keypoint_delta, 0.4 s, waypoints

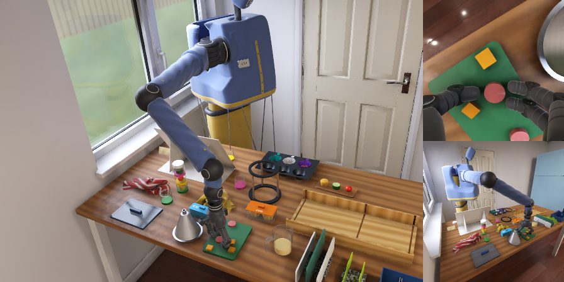R -80 1117 1168, 1 100 -1, -46 1 89, 44, tips 0 -34 159, 15 32 160, -15 32 160. Base. Camera 1132, -5 47 88, 99 10 0

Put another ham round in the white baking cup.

R500501500488500523513500476t500509500i500481500m500484500 B500500500
